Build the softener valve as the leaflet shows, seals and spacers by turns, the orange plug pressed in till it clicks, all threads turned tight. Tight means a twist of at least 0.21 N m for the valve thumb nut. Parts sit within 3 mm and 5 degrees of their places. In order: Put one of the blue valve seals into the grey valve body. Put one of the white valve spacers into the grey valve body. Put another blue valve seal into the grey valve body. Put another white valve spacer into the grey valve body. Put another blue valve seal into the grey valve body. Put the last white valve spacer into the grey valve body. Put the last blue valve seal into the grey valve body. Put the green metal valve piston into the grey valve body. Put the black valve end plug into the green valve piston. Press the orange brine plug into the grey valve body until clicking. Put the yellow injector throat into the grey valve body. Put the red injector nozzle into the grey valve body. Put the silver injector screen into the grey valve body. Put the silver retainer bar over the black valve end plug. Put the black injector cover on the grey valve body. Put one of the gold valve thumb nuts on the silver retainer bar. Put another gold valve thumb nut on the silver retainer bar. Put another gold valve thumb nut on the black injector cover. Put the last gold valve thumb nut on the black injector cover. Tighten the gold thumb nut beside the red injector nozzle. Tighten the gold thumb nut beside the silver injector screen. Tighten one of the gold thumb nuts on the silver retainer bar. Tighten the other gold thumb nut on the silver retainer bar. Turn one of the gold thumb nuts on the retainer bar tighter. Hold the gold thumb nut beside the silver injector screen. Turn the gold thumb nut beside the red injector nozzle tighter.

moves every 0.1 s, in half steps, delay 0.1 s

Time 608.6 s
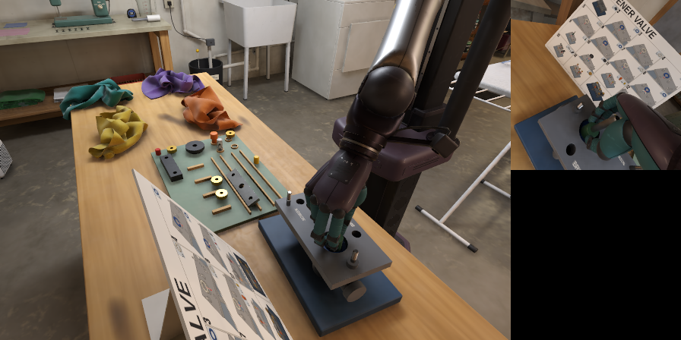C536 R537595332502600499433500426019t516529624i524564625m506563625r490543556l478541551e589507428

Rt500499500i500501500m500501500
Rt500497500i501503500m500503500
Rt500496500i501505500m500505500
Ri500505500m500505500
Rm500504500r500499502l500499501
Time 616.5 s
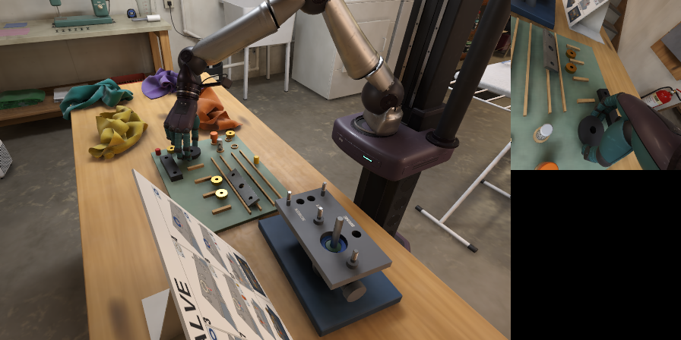C536 R459615425500600500479500402049t515515624i524578625m506578625r490540565l479539559e539522459

Rt501514498i499492499m500492498r500500497
Rl501500498
Rr500500497l500500498
Rr500500497l500500498
hold
Rr500501497l500501498
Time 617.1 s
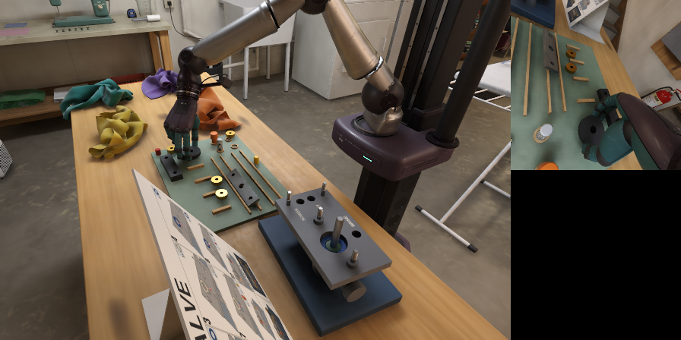C536 R459615425500600500479500402047t515516624i524578625m507578625r490540559l479539554e539522459

R506490496
R512472490
R526456471t501515498r500501499l500501498
R545450447
R565452425
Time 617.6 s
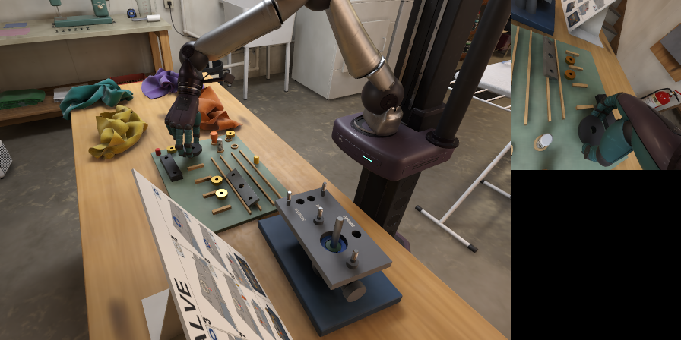C536 R461611423500600500479500402047t515516624i524578625m507578625r490541557l478541552e541520458

R576456413r499501499l500501500
R580458408
R581460407
R580460408
R581460407
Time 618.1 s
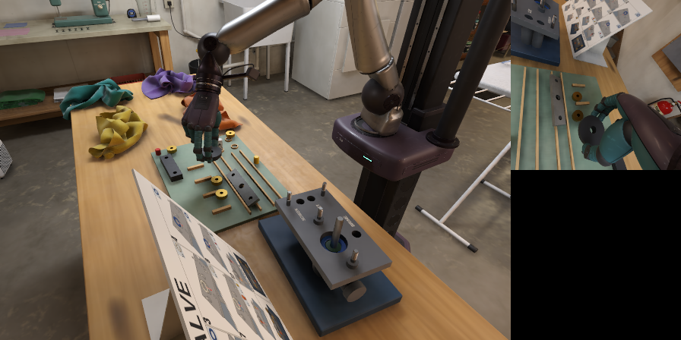C536 R478601402500600500479500402047t515516624i524578625m507578625r490542556l478542551e555511453

R581458407
R581460407
R580460408
R580460408
R578458407
